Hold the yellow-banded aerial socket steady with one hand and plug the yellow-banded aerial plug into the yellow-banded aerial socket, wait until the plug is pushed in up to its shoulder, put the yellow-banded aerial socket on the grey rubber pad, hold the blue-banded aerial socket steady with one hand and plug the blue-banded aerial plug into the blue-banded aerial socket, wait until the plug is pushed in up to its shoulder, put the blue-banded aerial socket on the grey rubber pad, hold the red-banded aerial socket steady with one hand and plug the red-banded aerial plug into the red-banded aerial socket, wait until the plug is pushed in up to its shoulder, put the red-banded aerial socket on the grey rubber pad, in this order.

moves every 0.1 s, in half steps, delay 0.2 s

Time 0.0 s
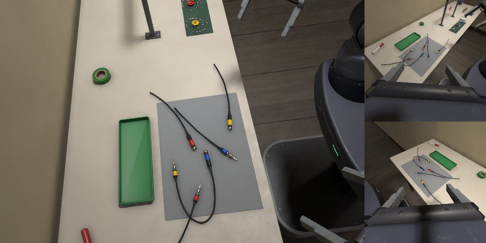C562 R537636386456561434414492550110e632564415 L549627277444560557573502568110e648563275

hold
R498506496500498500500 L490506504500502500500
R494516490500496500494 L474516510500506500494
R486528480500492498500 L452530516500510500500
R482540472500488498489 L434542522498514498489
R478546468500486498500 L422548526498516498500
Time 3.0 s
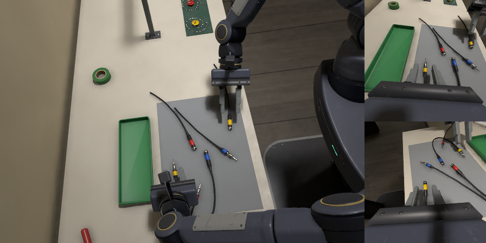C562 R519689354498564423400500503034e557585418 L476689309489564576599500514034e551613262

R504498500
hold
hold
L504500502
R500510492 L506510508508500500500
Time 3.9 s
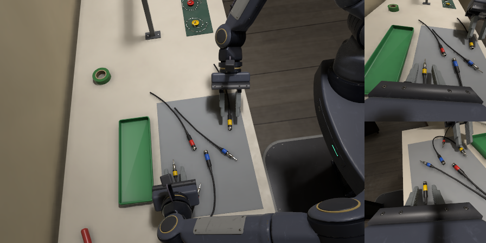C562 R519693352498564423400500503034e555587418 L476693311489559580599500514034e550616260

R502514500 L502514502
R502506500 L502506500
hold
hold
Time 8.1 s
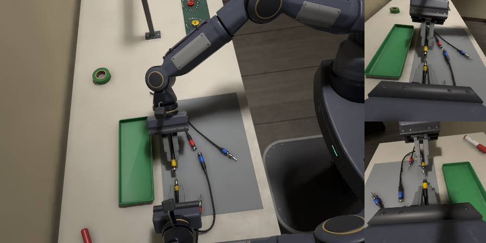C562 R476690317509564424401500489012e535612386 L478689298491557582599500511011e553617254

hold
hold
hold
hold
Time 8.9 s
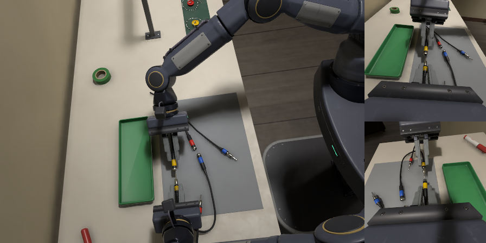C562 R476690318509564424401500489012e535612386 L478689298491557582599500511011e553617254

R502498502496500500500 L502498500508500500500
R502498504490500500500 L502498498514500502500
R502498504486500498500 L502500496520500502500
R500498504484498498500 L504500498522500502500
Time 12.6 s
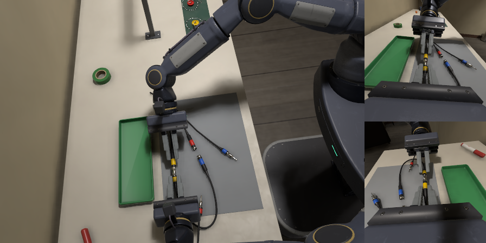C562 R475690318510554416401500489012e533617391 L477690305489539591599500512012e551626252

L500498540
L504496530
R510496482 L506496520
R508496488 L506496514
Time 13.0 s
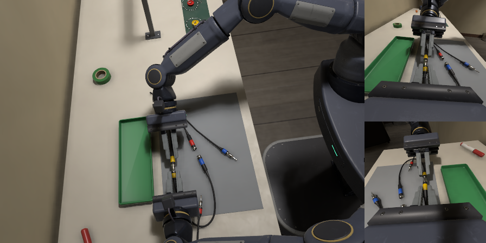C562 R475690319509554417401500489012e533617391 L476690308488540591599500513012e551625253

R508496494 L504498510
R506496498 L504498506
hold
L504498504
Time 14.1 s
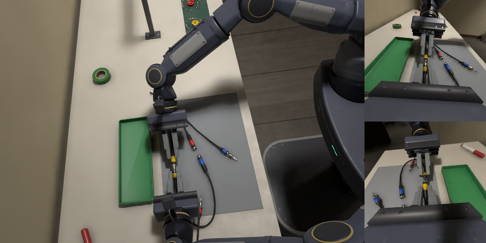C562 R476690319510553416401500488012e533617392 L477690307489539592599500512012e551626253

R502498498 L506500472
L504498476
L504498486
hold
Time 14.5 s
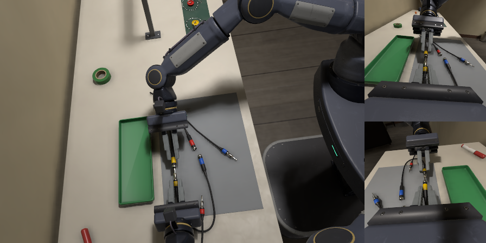C562 R476690318511553416401500488012e533617391 L478690301489538592599500512012e552627250

hold
hold
L502498502
L502498502498500500500
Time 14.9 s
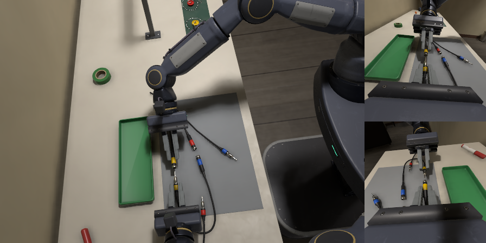C562 R476690318510553416401500488012e533617391 L478690299489538592599500512012e552627250

R502498500506500502500 L502498506490500500500
R502498502510500502500 L500496510482500498500
L502496512
L502498512494500500500
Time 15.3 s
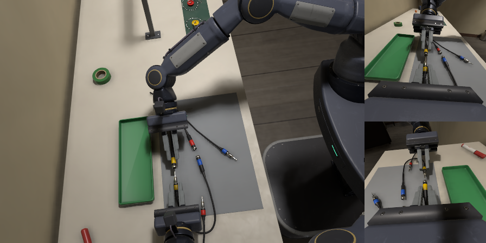C562 R476690318510554417401500488012e533617391 L478690300489541591599500512012e552626250

L500500514
L500498516
hold
hold
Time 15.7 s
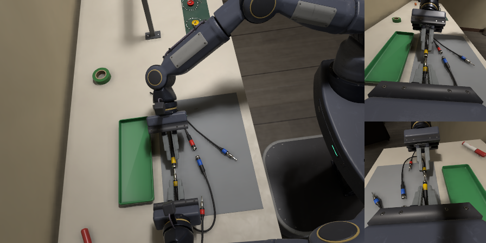C562 R476690318510557418401500488012e533616390 L478690302490547588599500512012e552623253

hold
hold
L502498506
L500498510
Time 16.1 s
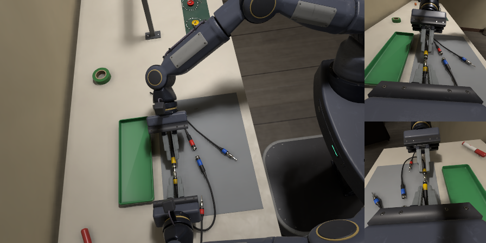C562 R476690318510556418401500488012e533616390 L478690303490547588599500512012e552622253

R502498498 L500498512
L500498512
R504498496 L502498514
R504498492 L502498520
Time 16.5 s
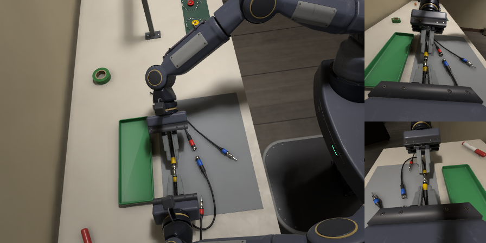C562 R476690318510557418401500488012e533616390 L477690305490547588599500512012e551622254

R506498488 L500498524
R506498486 L500498528
R506496484498500500500 L500496538
L500496542
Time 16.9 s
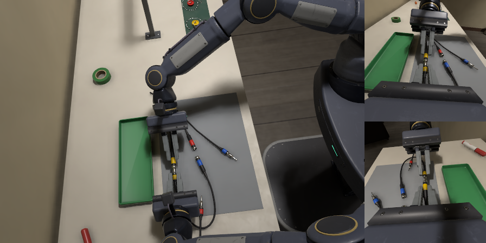C562 R476690318509557419401500488012e533616389 L477690307489548587599500512012e551622255

L500496536
hold
R508498490 L504496512
R508498496 L504496506
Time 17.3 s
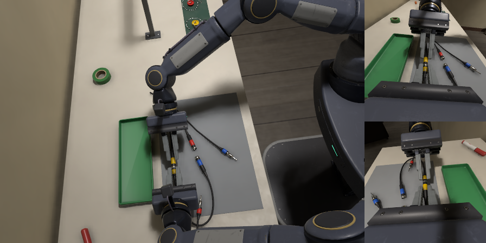C562 R475690318509558419401500489012e533615389 L476690311489548587599500512012e550621256

R504498502 L504496502
R502498506 L502496498
hold
hold
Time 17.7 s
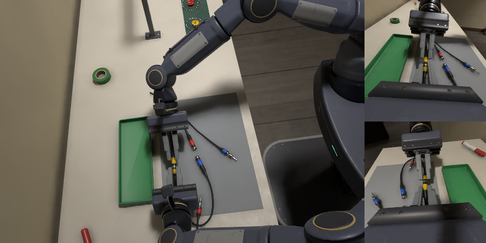C562 R476690318510557418401500488012e533615390 L477690311490547588599500512012e550622256

R502512504504500500500 L502510498492500500500
R502524502508500502500 L502522500482500498500
R502528502510500502500 L502528500478500498500
R504524500512500502500 L502528500476500498500
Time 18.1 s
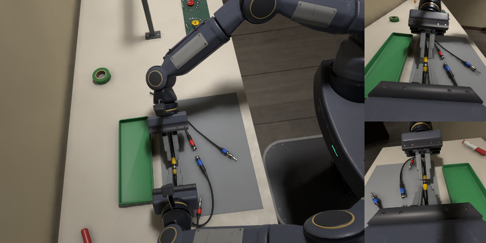C562 R476692318510558419401500488012e533616389 L477692311490550586599500511012e550621257

R504518500 L502522500480500498500
R502510500506498500516 L502516498486500498516
R502504502
L502504500496500500500
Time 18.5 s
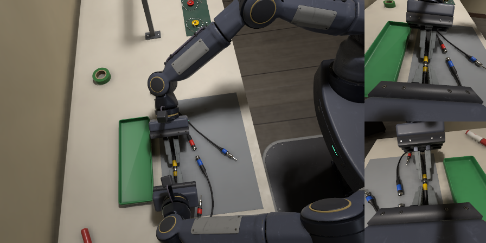C562 R476697318509563423401500489012e533617387 L477697311491562578599500511012e549619261

hold
hold
hold
R502500500
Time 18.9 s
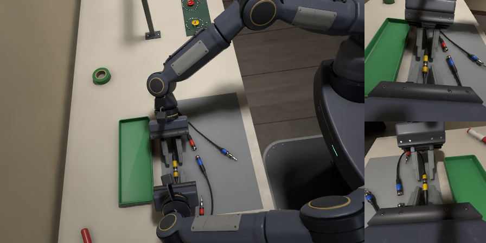C562 R476697318509564424401500488028e533617386 L477698310491563577599500512028e549619262

hold
hold
hold
L502498502
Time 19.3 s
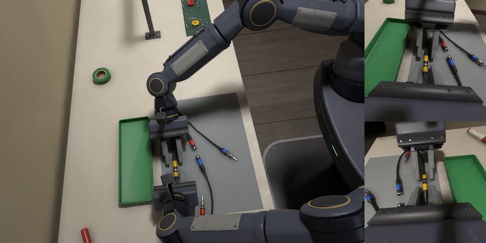C562 R476697318510564424401500488028e533618386 L477698310491563577599500511028e549619262

R504496502 L502496502
R506480502 L502490502
R510462502500498500500 L504480502
R524454506498486500500 L508470500500498500500
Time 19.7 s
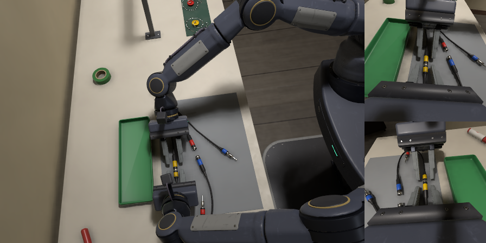C562 R476697318510564424401500488028e533617386 L477697311491564577599500511028e549618262

R540460510498474500500 L512462502500496500500
R550468512498468500500 L518464504502492502500
R556476512498466498503 L526468504504490502503
R558484514498468498500 L532476502504488500500
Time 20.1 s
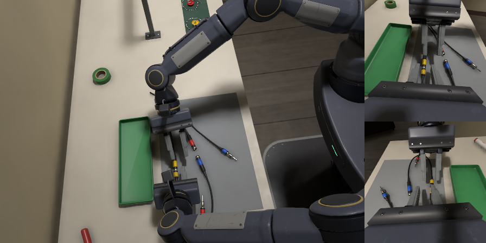C562 R480689319517564425402500478028e535612387 L478692311490564577599500513028e551613262

R560490514498468498505 L536482502502488500505
R560494516496466498500 L538488504502490500500
R560496516496466498504 L540494504504490500506
R560500516498468498500 L540498506504488502500
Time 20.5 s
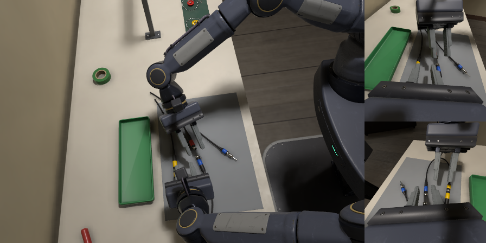C562 R494686322538562431412501453033e536610388 L485687311482562577597500522030e557604258

R558502514498468498500 L538502504502488502500
R554508512498468498500 L536504506502490500500
R546512512498472498500 L530508506502492500500
R536512508498478500500 L522510508502494500500
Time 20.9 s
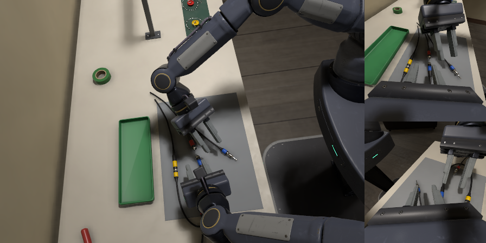C562 R506686325554560441426500433034e536609388 L493687312475560576595500531034e563599253

R522512504498486500500 L512508506502494500500
R512508502500492500500 L506504504
hold
hold
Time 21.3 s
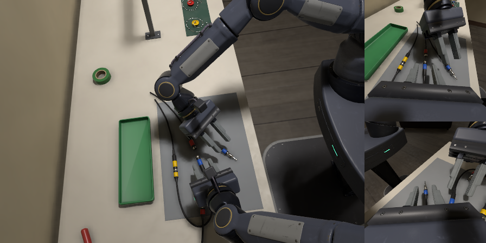C562 R513689326562559448436500423034e535611386 L496689313471558576593500535034e565598250

hold
R508512496 L500512508
R512524490 L496526516
R512532490 L496534514500498500500
R506532496 L498532506
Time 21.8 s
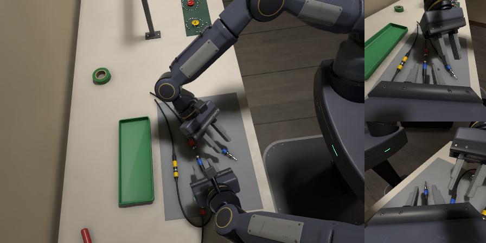C562 R513690326562559449437500423034e535611386 L496690314471558576594500535034e565599250

R502524500 L502524502
R502514502 L502514500
R502508502 L504508500
hold
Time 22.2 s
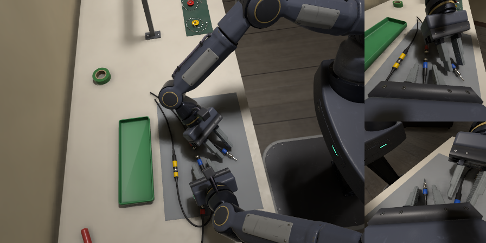C562 R514696325562559449437500423034e534615384 L495697316471558576593500536034e562604250

hold
R502500500500502500466 L502500502500500500466
hold
hold
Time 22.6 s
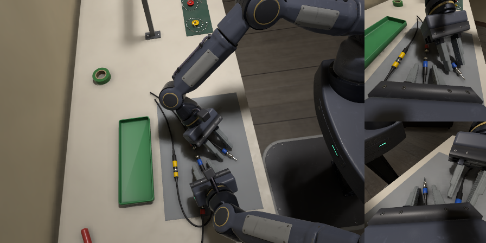C562 R514697325562559449437500423034e533616384 L496697316470558576593500536034e561605249

hold
hold
hold
hold
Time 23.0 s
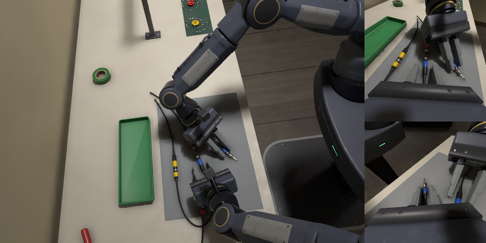C562 R514697325562559448436500423013e534615385 L496697316470558576593500536034e561605249

hold
hold
hold
hold
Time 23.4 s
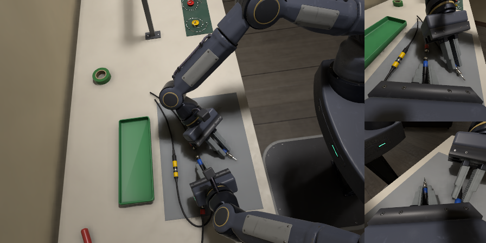C562 R514697325562559448436500423012e534615385 L496697316470558576593500536012e561605249

hold
R502486502 L502494502
R498472504500504500500 L504484502
R490462510500514500500 L510472502
R482462520500524500500 L516468504500498500500
R474468530500530500500 L524474506500496500500
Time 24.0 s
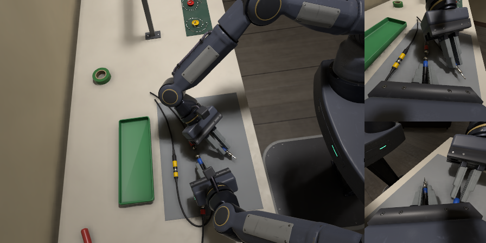C562 R514694325561559447434500425012e534613385 L496695316471558576593500536012e562604249

R468478536500530500500 L530482508500496500500
R464488538500530500500 L534488508500496500500
R464494538500528500500 L536492510500496500500
R468498534500526502500 L534494510
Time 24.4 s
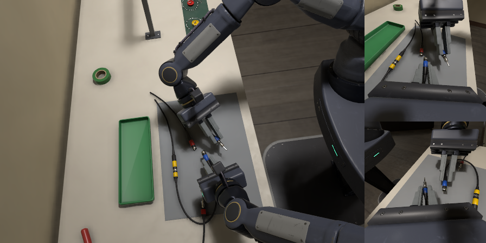C562 R507688332548559435419500441012e537606393 L501691317469558575592500539012e566599248

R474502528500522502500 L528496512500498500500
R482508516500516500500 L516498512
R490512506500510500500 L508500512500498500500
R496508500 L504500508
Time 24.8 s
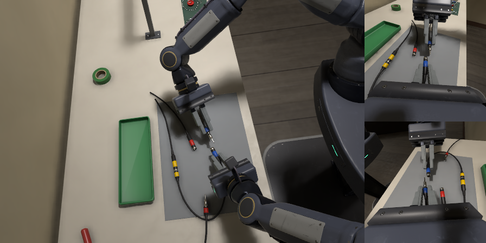C562 R500688338535559428410500456012e538604400 L507690319467558574591500541012e570597246

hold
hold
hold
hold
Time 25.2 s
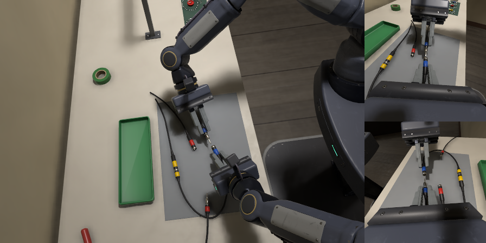C562 R499690338533559427409500459012e538605401 L508690320467558574591500541012e570597246

hold
hold
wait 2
R502498502492502496500 L502498498498500500500
R502496504482502492500 L502498496
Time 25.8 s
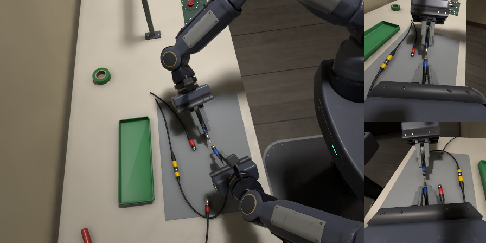C562 R499690338533559427409500459012e538605401 L508690320467558574591500541012e570597246

R500496504478502490500 L502498500
R502498500482502492500
R502498498488502496500 L502498502
hold
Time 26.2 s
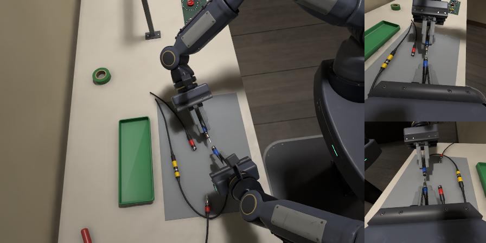C562 R499689339535550421408500460012e536610404 L508690320467559574591500541012e570597246

hold
R508500490
R512502480
R512500478
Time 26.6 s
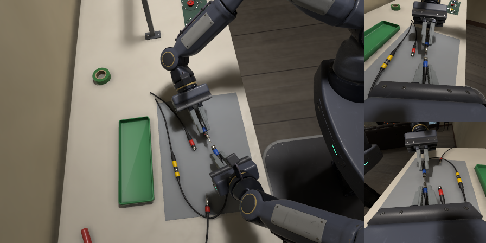C562 R499689339535545418408500461012e536612406 L508690320467559574591500541012e570597246

R510498484
R506498492
hold
hold
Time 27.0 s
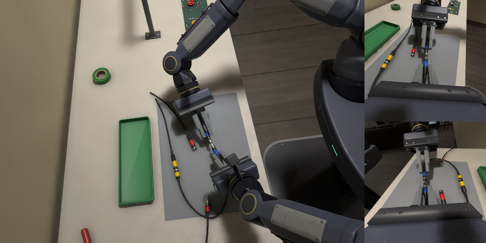C562 R501690335535545418408500461012e536611404 L508690320467559574591500541012e570597246

R502500498
R504500494
R506498492 L502498502
R506498492 L500498504
R508498490 L500498506
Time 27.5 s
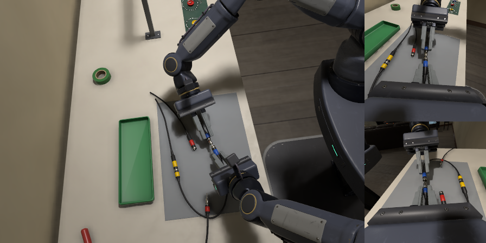C562 R501690334535545418408500461012e536611404 L508690320467559574591500541012e570597246

R510498484 L498498508500502500500
R512498480 L498498512
R514498478 L498498512500500500500
R518498470498498498500 L498496514
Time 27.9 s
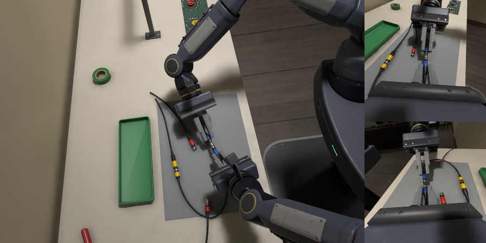C562 R502690332534546418408500461012e536611403 L507690320467559573591500541012e569596247

R520496462
R518498468
hold
R510498490 L502496510
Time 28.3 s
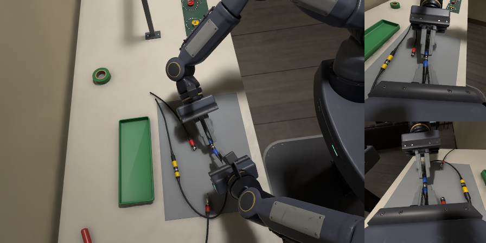C562 R503690329535546418408500461012e536610401 L507690320467561572591500541012e569596248

R508498496 L504496506
R504498500 L504498500
R502500504 L504498498
R500500506 L504498498
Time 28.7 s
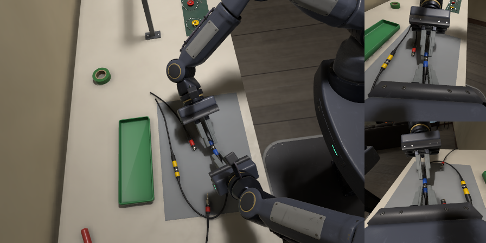C562 R504690328535546418408500461012e536610401 L507690320467560573591500541012e569596247

L504498498
hold
hold
R500510504508500504500 L502510498
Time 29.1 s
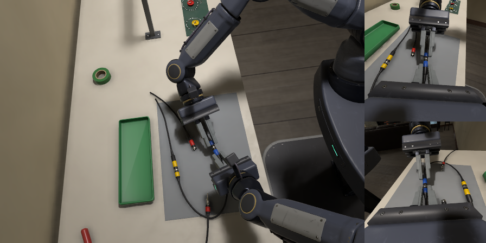C562 R504690328536545418408500460012e536611401 L508690320467560573591500541012e570596247

R500522502514500506500 L502520500
R502528500516500508500 L502526500
R502530500516502508500 L502524502
R502522500514500506500 L502518502
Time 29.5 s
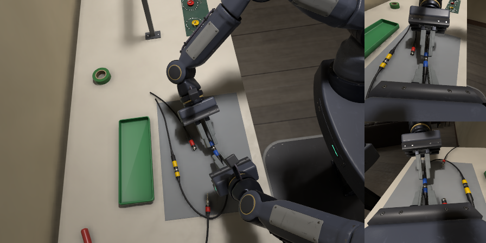C562 R504692328535549420408500460012e536610400 L508692320467559574591500541012e569599246

R502516500510500506516 L502510502500500500516
R502508500506500504500 L502504502
hold
hold
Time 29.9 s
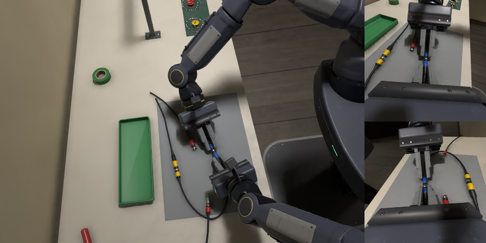C562 R504697328533558425408500460012e536609397 L508697320467559573591500541012e567603244

hold
hold
hold
hold
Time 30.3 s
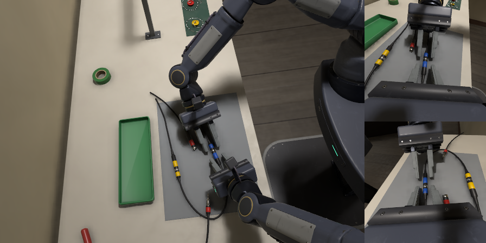C562 R504697328532559426408500460028e536608396 L508697320467559574591500541028e567603244

hold
R502488500 L500480496
R500474500 L498462488500502500500
R496460504 L494452466500512500500
R488454510500500500503 L490452444500522500500
